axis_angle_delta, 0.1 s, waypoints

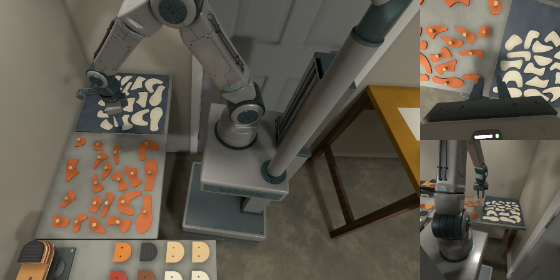R 497 13 940, 0 0 -100, 41 -91 0, 28. Base. Camera 159 539 1687, -1 -55 -84, -99 -11 8

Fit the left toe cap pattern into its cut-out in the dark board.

position: 4.2 5.9 -3.9; rotation: 0.08 0.03 1.00 2.3
base: 0.0 0.0 0.0
